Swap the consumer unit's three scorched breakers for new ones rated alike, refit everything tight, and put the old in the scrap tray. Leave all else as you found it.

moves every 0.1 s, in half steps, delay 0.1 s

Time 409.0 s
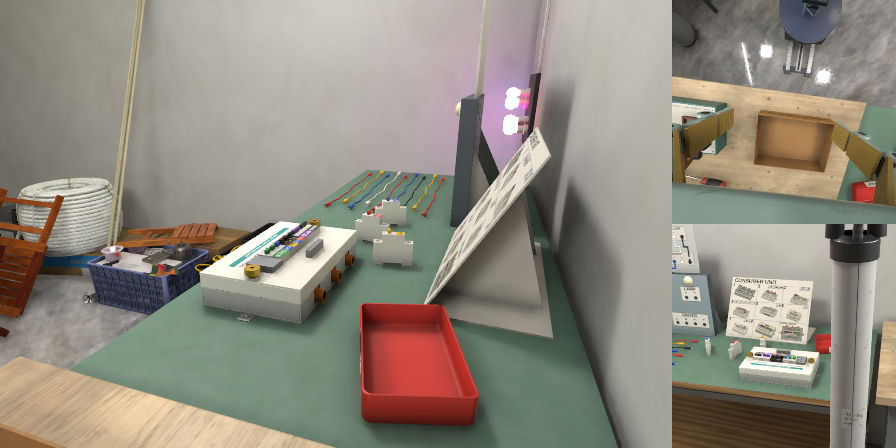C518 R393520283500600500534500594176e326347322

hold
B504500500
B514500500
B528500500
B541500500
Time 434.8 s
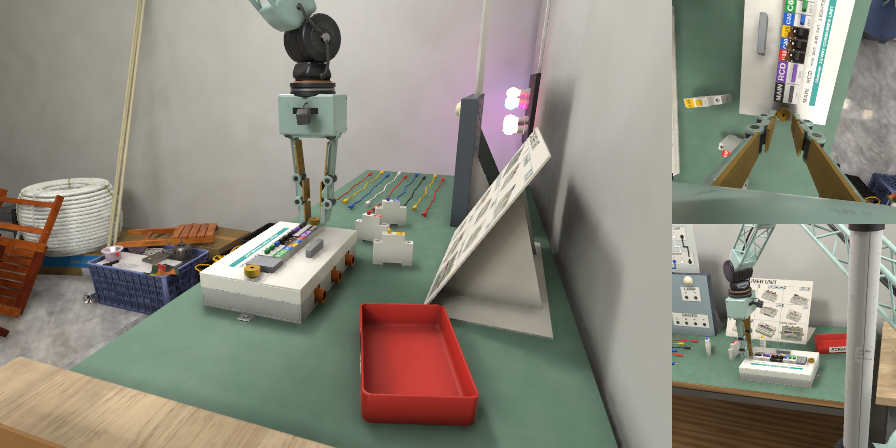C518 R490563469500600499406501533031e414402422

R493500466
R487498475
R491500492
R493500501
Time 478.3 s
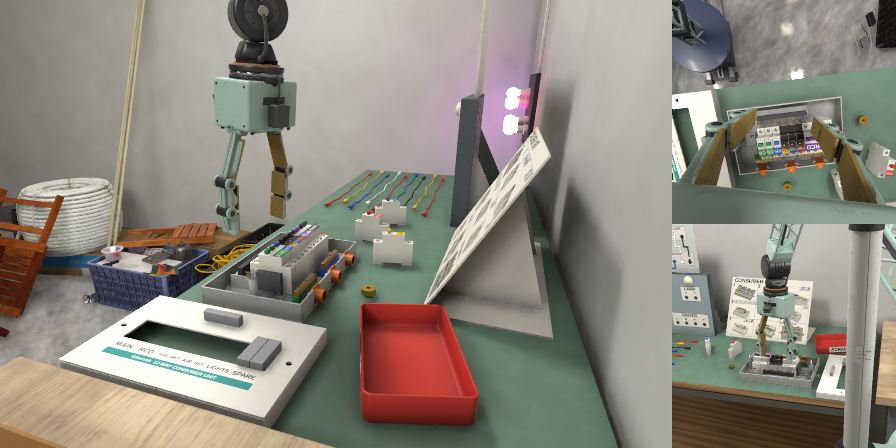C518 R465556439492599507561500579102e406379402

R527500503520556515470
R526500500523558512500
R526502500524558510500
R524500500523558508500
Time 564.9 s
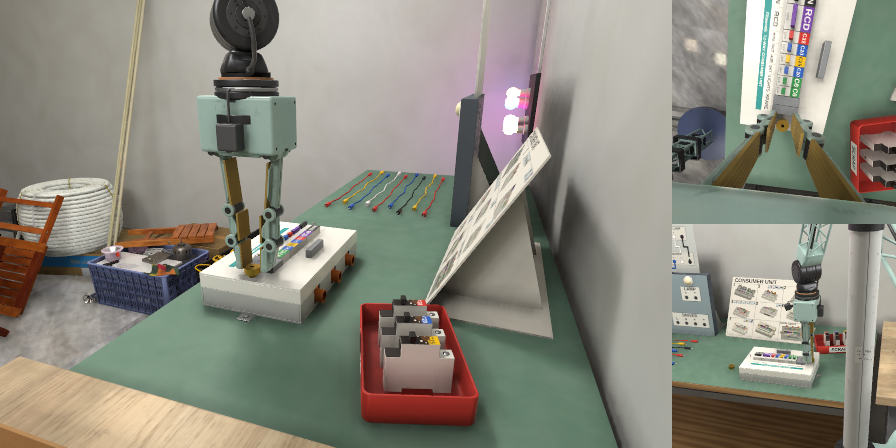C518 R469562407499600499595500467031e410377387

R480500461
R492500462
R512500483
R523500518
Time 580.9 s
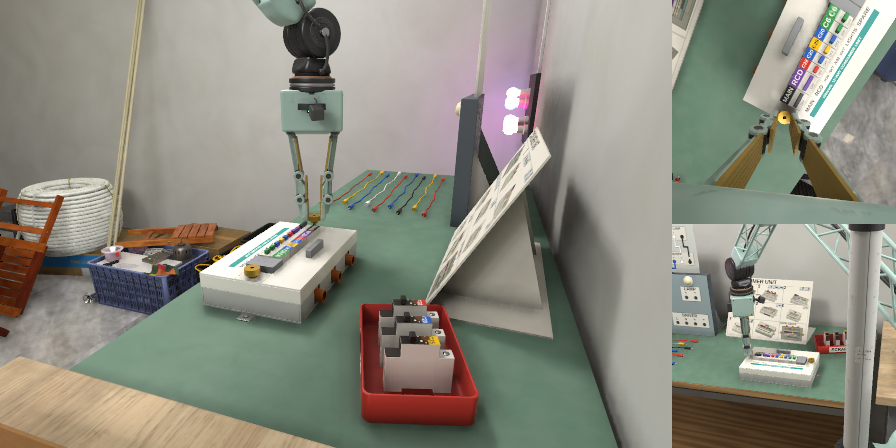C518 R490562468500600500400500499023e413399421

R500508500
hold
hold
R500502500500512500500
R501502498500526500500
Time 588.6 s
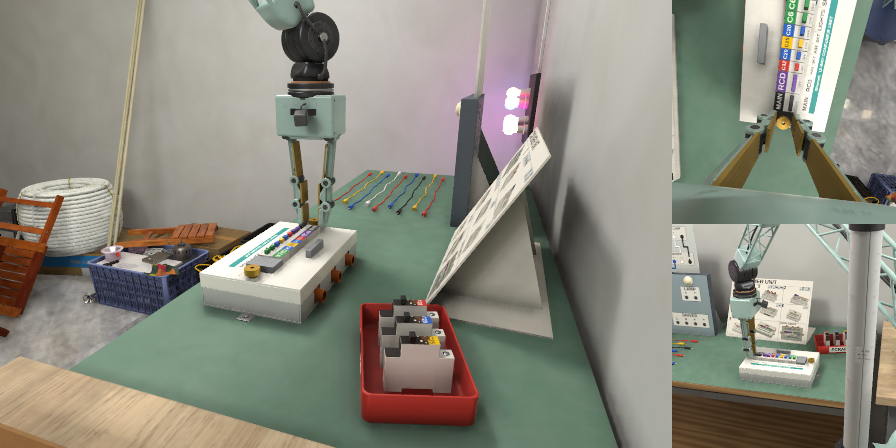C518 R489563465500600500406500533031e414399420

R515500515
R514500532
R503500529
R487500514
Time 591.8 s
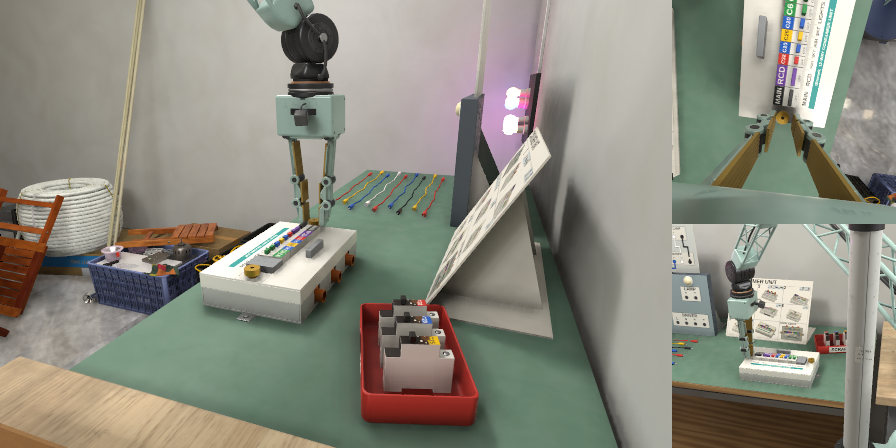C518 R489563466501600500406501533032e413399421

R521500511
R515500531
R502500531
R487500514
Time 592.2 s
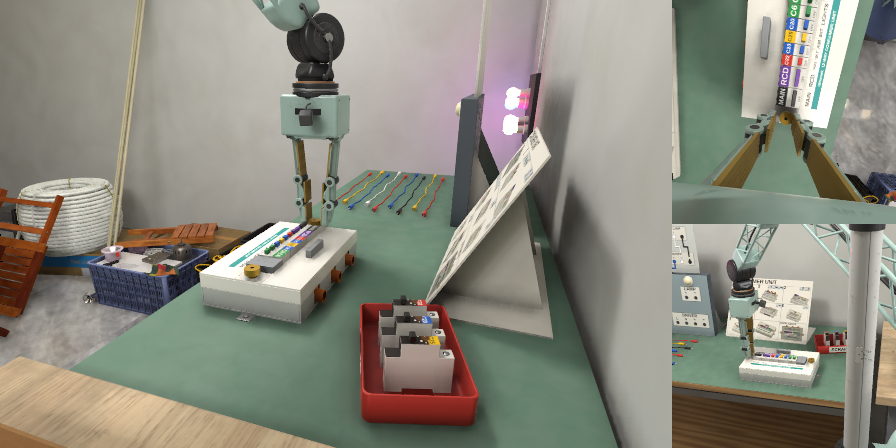C518 R491563468499600500406499533031e415402421

R480500487
R483500469
R497500471
R513500486
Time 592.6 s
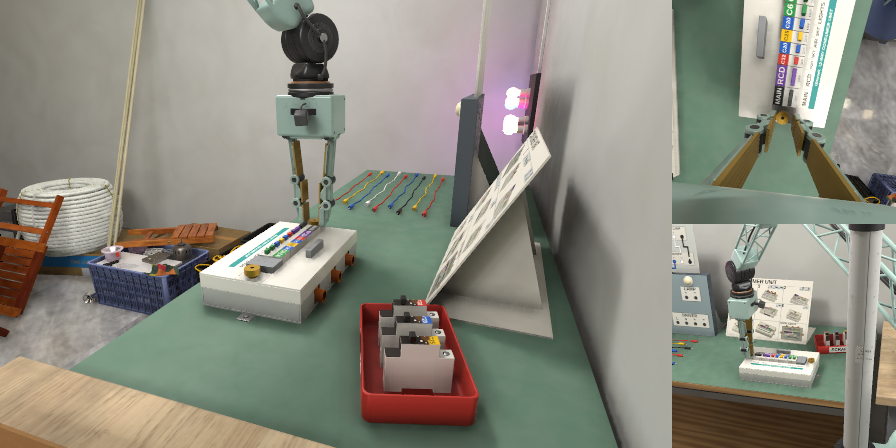C518 R489563466501600500406501533032e413399421

R520500513
R517500531
R503500529
R486500513
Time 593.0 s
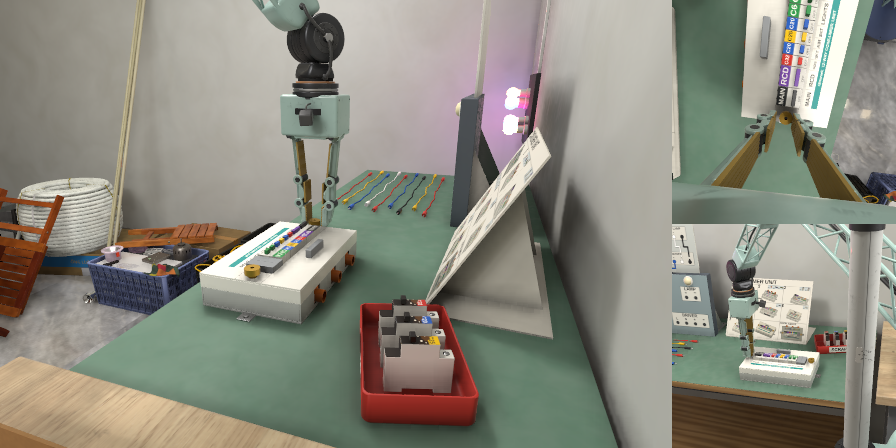C518 R491563468499600500406499533031e415402421

R479498489
R485500469
R496500470
R513500486
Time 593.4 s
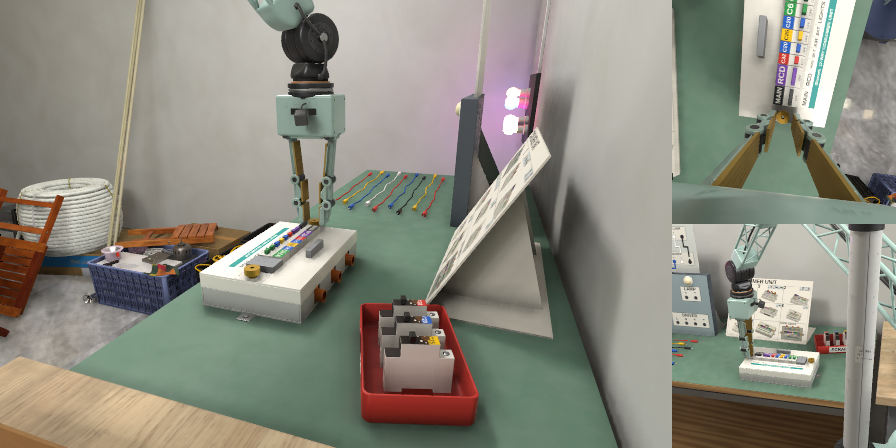C518 R489563466501600500406501533031e413399421

R521500511
R517500531
R502500531
R487500514
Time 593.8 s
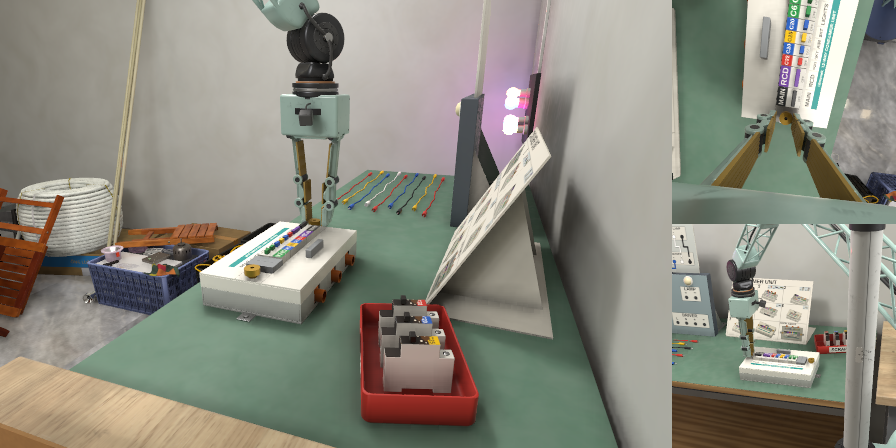C518 R491563468499600500406499533031e415402421

R480500487
R485500469
R497500471
R513500486
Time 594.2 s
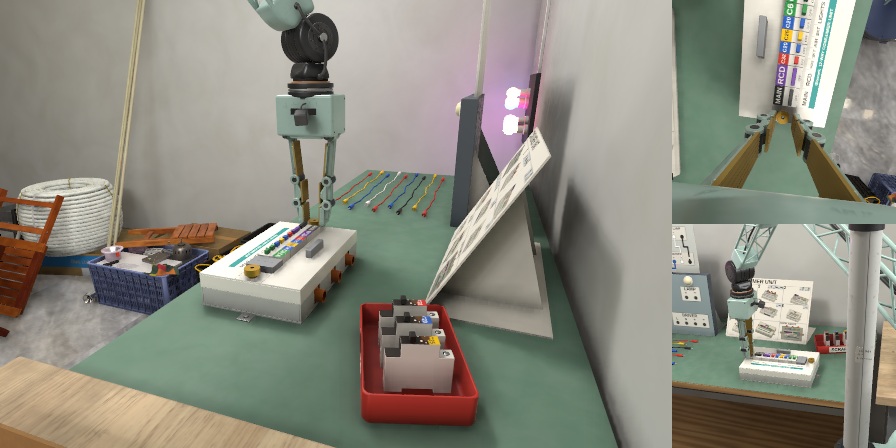C518 R489563466501600500406501533031e413399421

R521502511
R515500531
R503500529
R486500513
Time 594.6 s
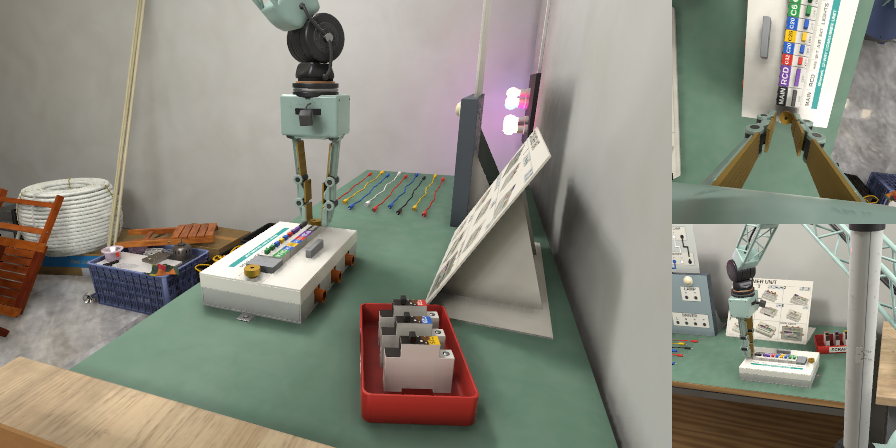C518 R491563468499600500406499533032e415402421

R479500489
R482500471
R492500473
R502500486
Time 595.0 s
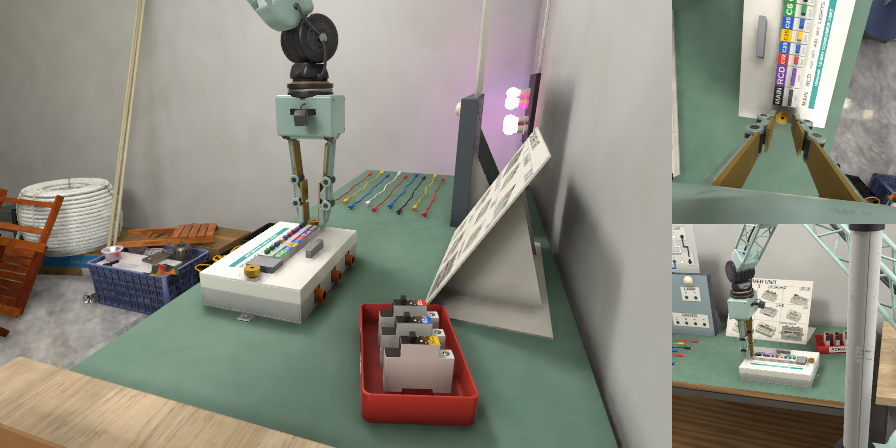C518 R489563466501600500406501533032e413399421

hold
R503500499
hold
hold
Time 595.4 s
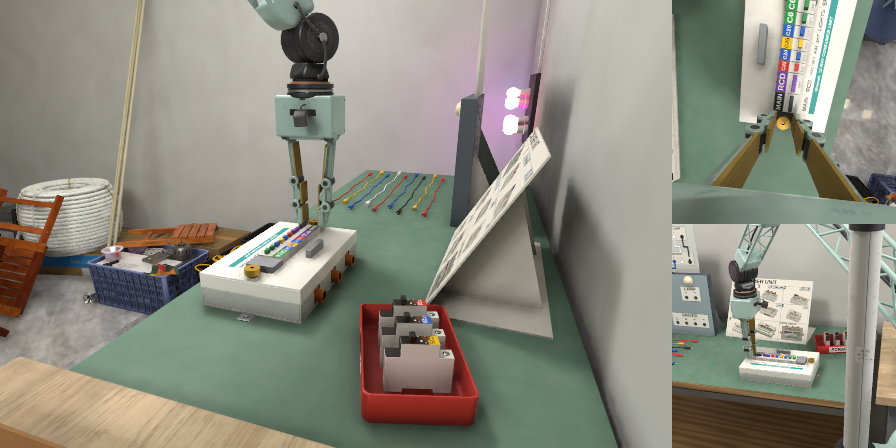C518 R489563465500600500406500533031e414399420

R505500498
R512500498
R515500515
R516500533
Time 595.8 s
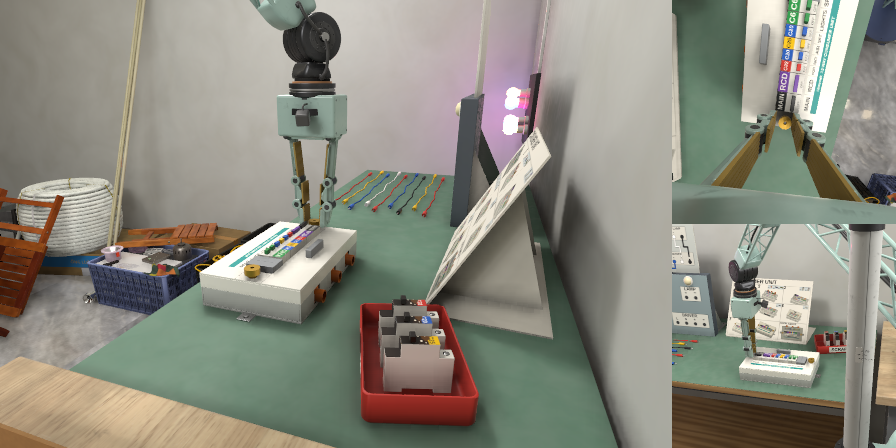C518 R490563465500600500406500533032e414400419

R503500529
R486500513
R477500488
R485500469
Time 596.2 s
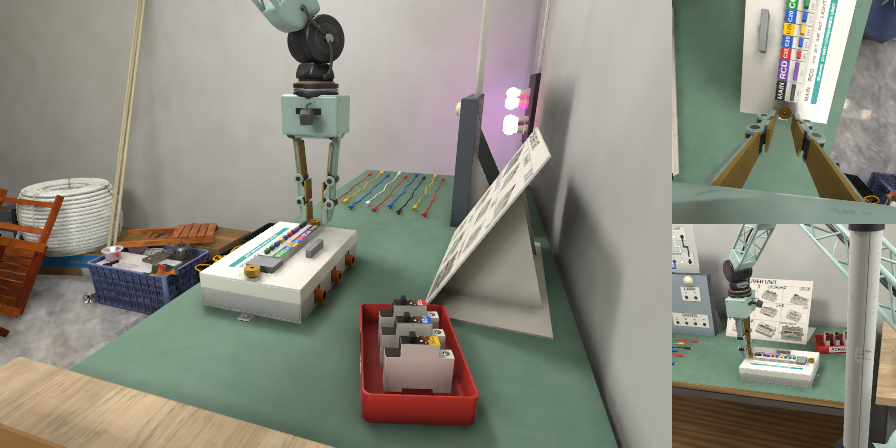C518 R490563469500600500406500533031e414402422

R497500471
R513500486
R521500511
R515500531
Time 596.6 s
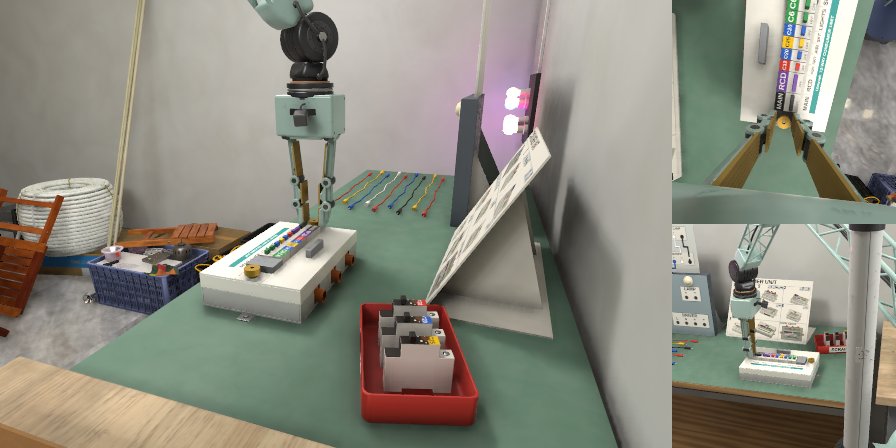C518 R490563465501600501406501533031e414399419

R503500529
R487500514
R479500489
R482500471
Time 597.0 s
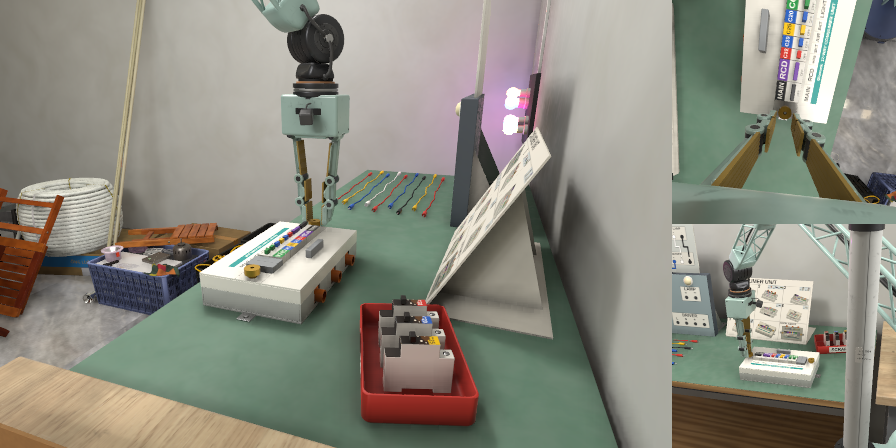C518 R490563469500600500406500533031e414402422

R490500472
R502500486
hold
hold
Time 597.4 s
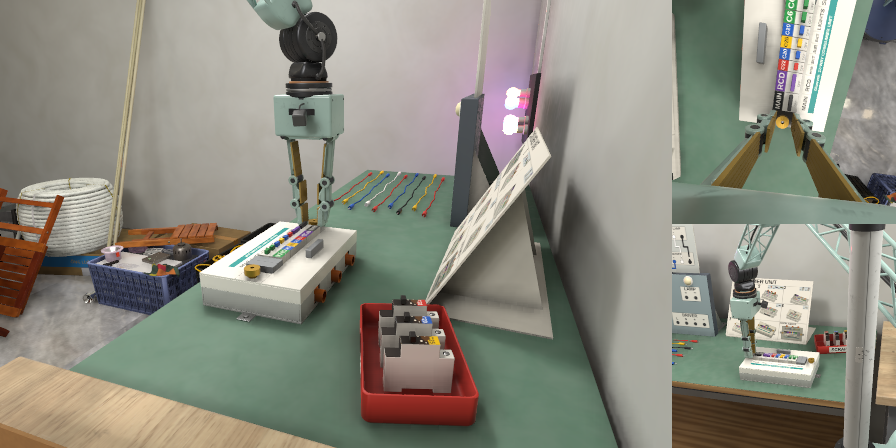C518 R489563465501600501406501533031e413399420

hold
hold
R502500505500492500500
R502500510500482500500
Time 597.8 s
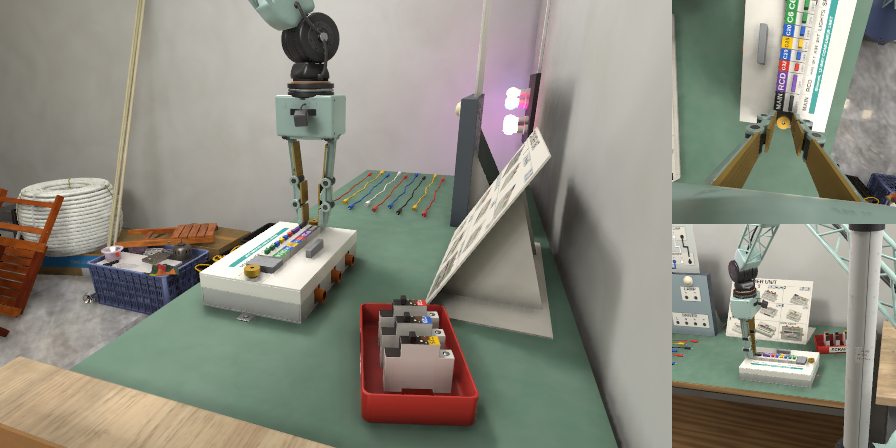C518 R489563465500600500405500532031e414399420

R503500512500478500500
R502500510500480500500
R502500505500488500500
hold
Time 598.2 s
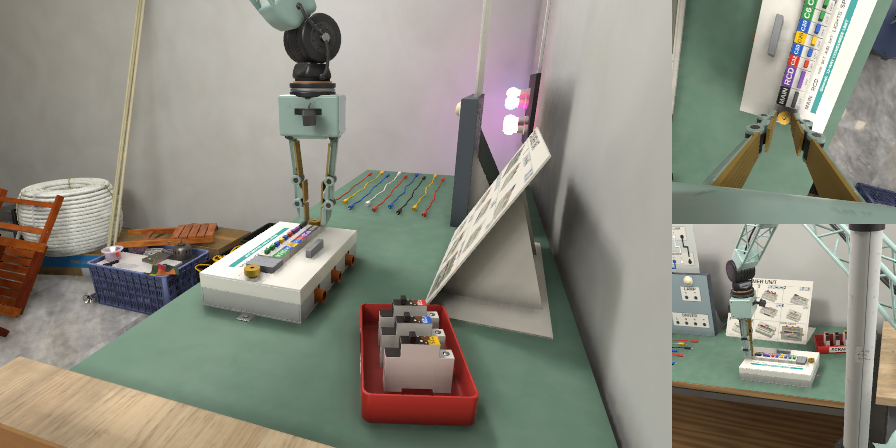C518 R490563467500600500402500518031e414401421

hold
R500500500500500500483
hold
hold
hold
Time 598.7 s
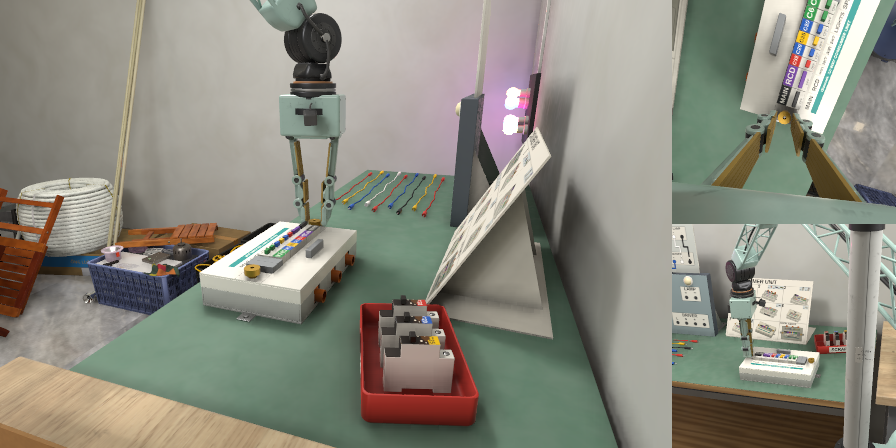C518 R490563467500600500401500517025e414401421

hold
hold
R500500500500502500500
R500500500500508500500
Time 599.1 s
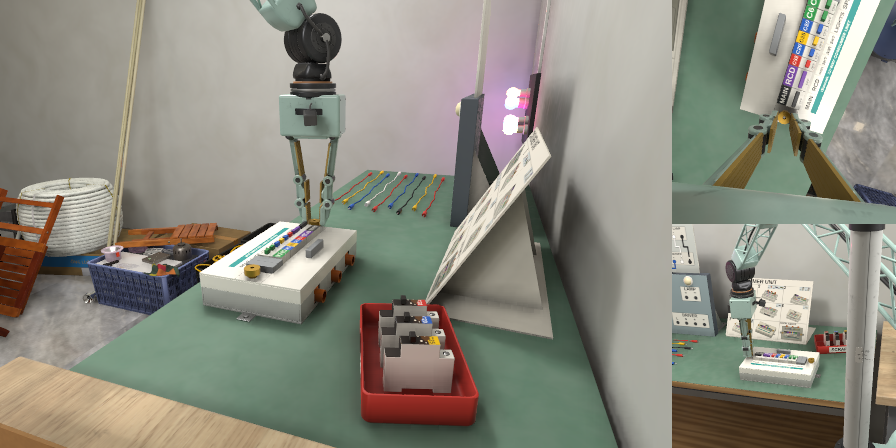C518 R490563467500600500401500517024e414401421

R500500500500516500500
R500500500500526500500
R501500498500534500500
R501500498500538500500
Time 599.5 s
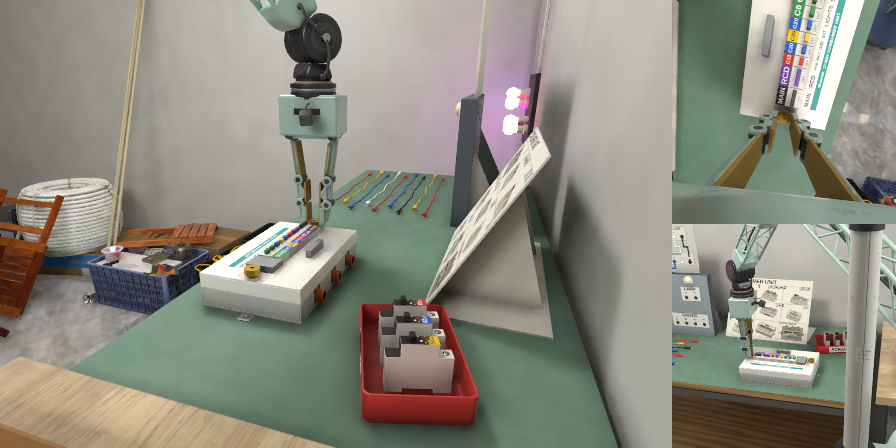C518 R490563467500600500405500531024e414401421

R501500498500538500500
R501500498500532500500
R500500500500522500500
R500500500500514500500
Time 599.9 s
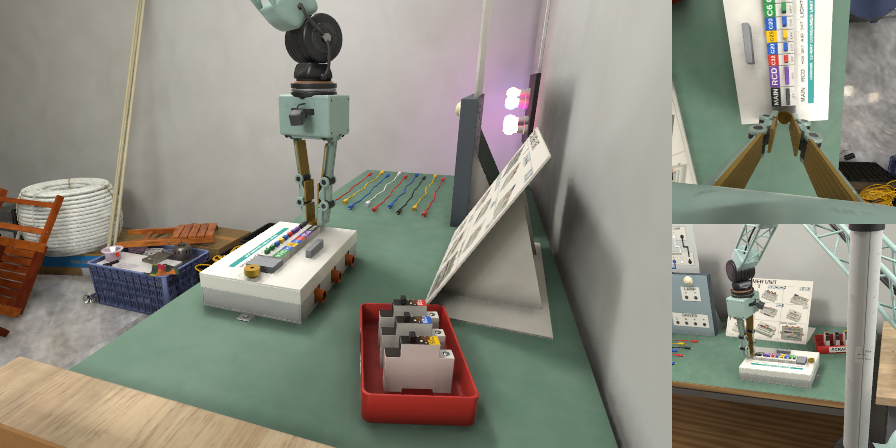C518 R490563467500600500415500552024e414401421

R500500500500508500510
R500500500500504500508
hold
hold
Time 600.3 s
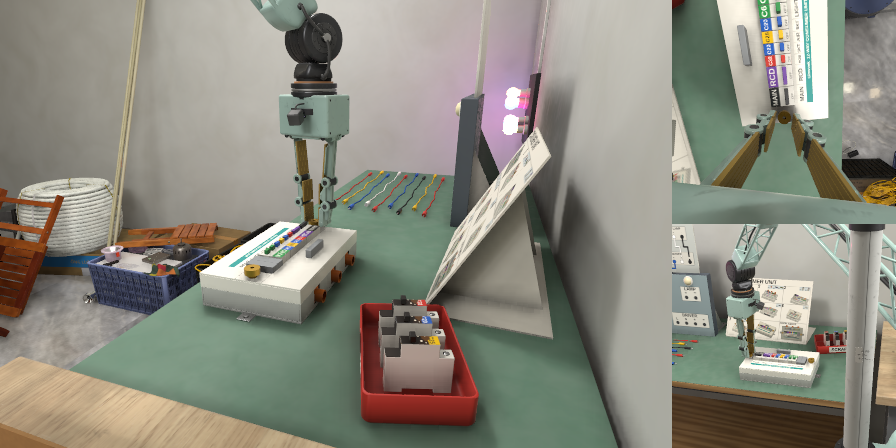C518 R490563467500600500417500555034e414401421

hold
hold
hold
hold
hold
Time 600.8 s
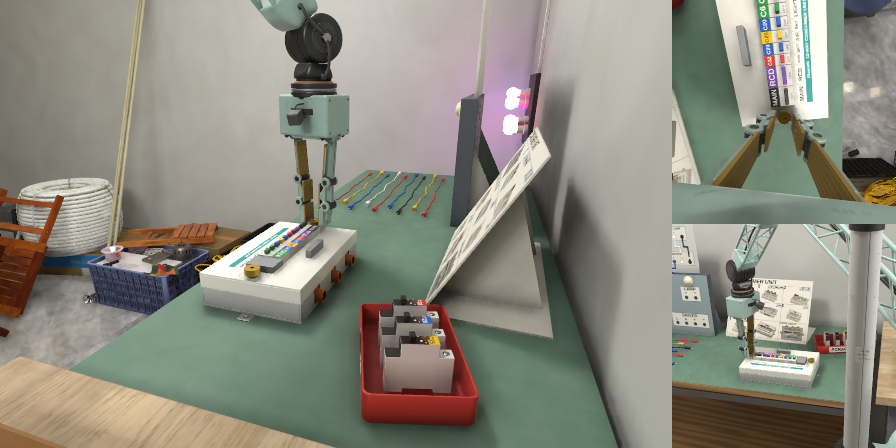C518 R490563467500600500417500556032e414401421

hold
R500500500500492500500
R500500500500480500500
R497500501500466500500
R497500501500454500500
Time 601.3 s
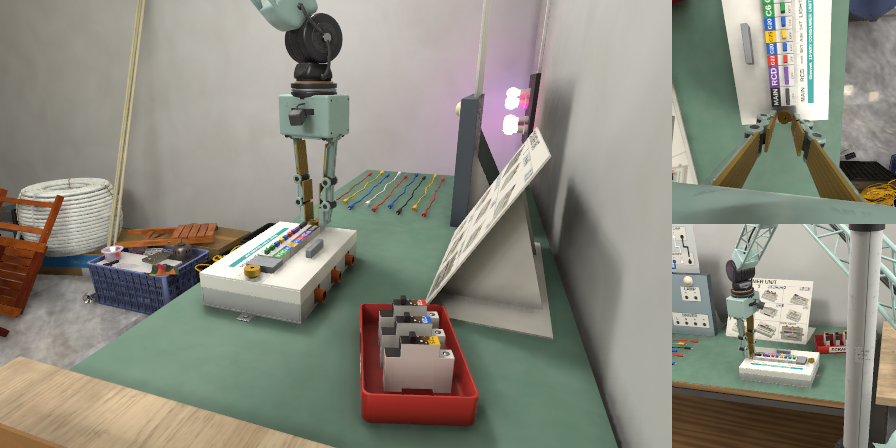C518 R490563467500600500413500550032e414401421

R497500501500450500500
R497500501500452500500
R497500501500462500500
R498500499500476500482
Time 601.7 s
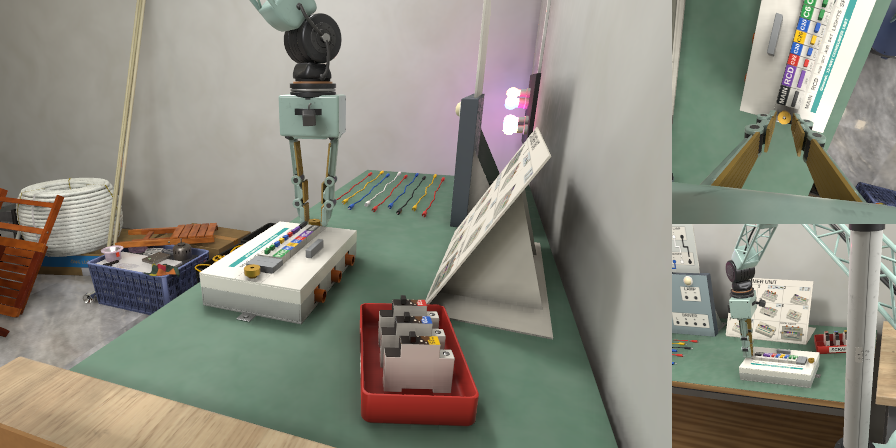C518 R490563467500600500401500515032e414401421

R500500500500490500500
R500500500500498500500
hold
hold
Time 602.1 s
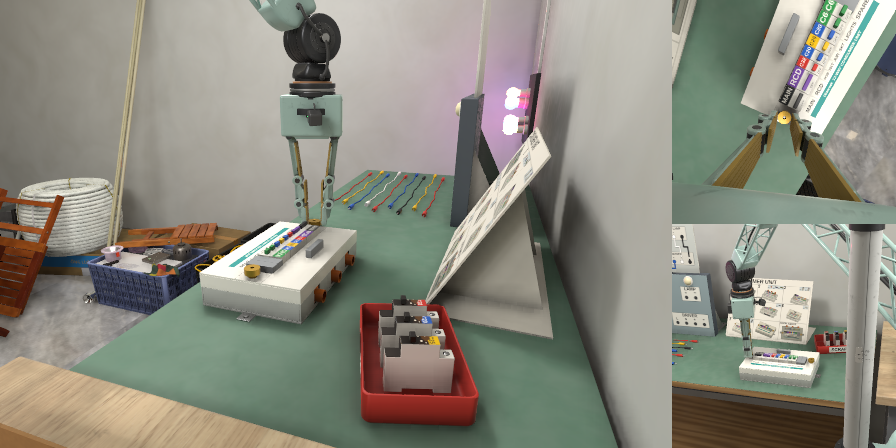C518 R490563467500600500400500504025e414401421

hold
hold
R500500500500508500500
R500500500500516500500
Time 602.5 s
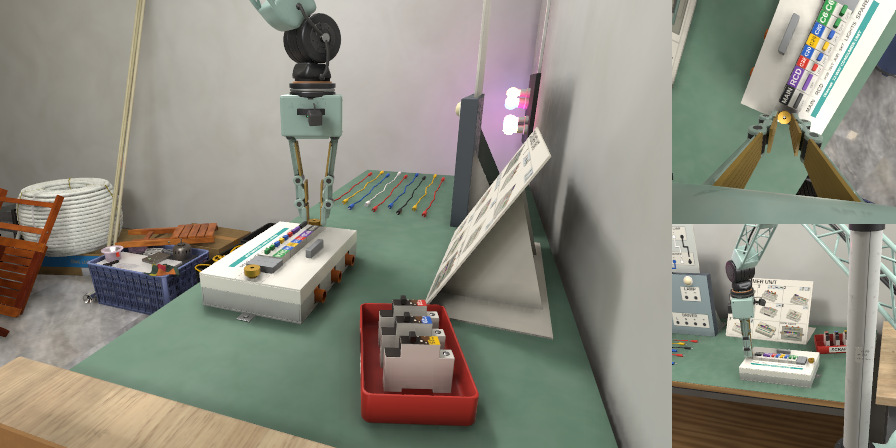C518 R490563467500600500400500504024e414401421

R501500498500526500500
R501500498500534500500
R503500499500538500500
R502500501500538500500
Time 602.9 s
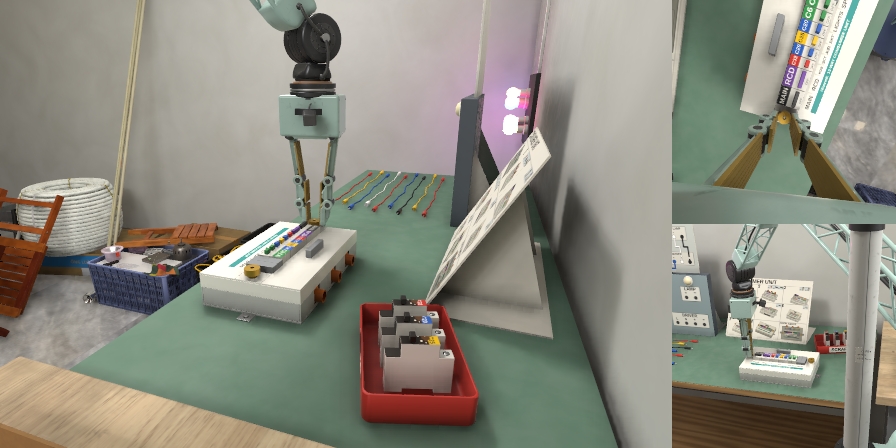C518 R490563467500600500402500522024e414401421

R502500501500528500500
R500500500500518500500
R500500500500510500500
R500500500500506500510
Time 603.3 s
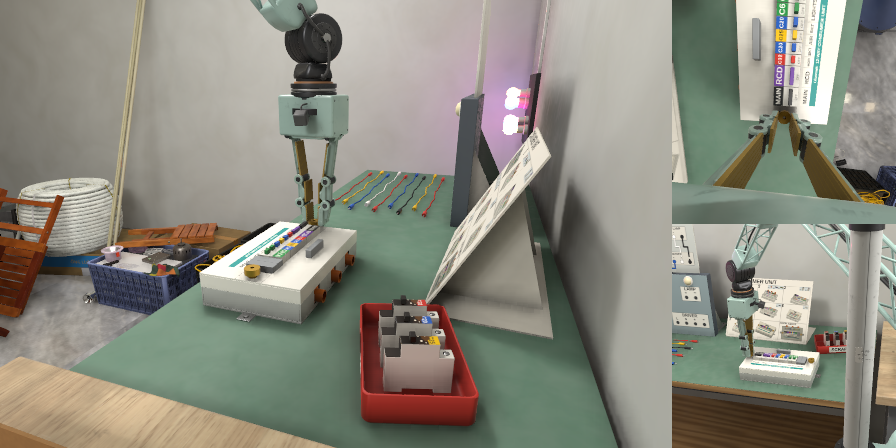C518 R490563467500600500409500542023e414401421

R500500500500504500508
R500500500500502500500
hold
hold
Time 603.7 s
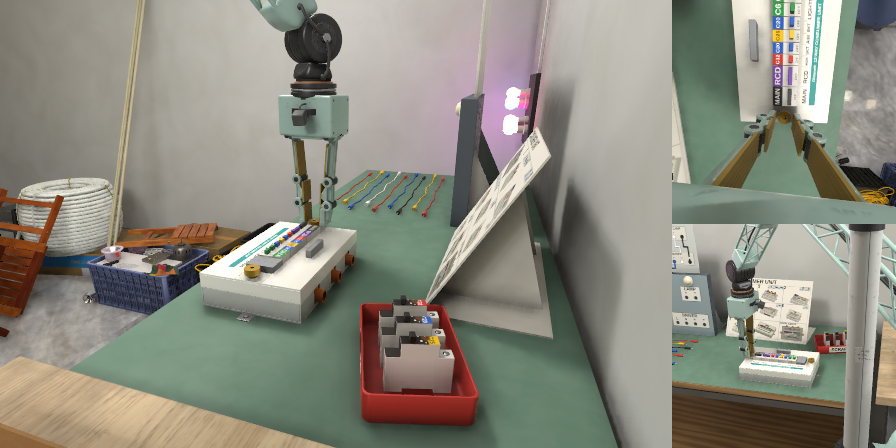C518 R490563467500600500410500544031e414401421

hold
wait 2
R500488500
R500474500500500500540
R500454500500500500540
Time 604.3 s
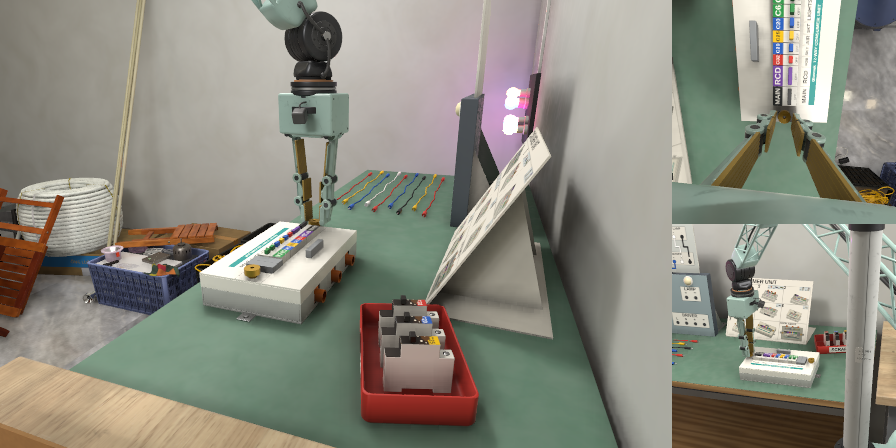C518 R490562467500600500410500544031e414400421

R500440500500500500540
R498424499500500500540
R500414500500500500530
R500412500
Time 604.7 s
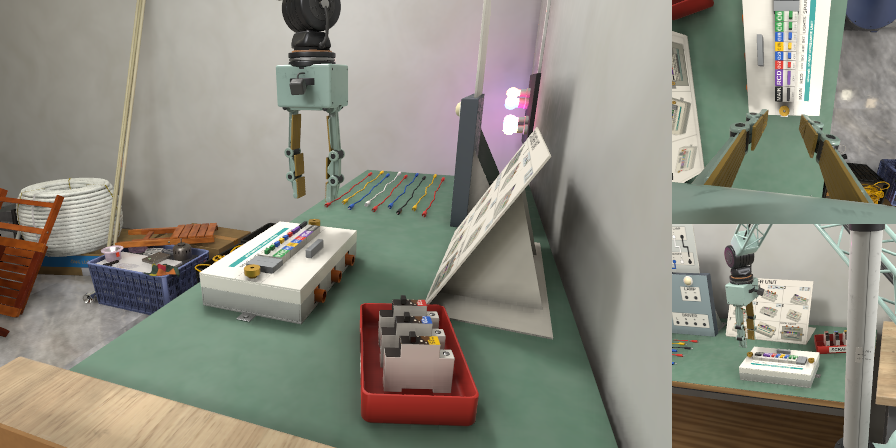C518 R490547467501600501410501544071e410393418

R500422500
R500444500
R500466500
R500488500
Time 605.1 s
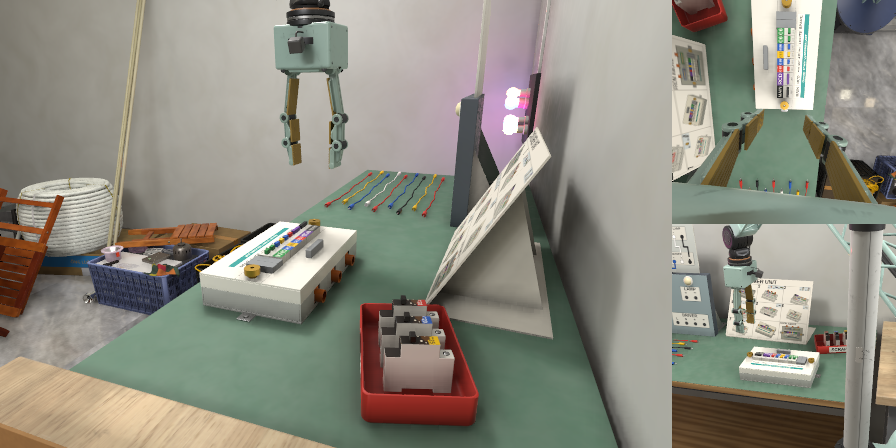C518 R490532467501600501410501544080e404384415

hold
R500500500
hold
hold
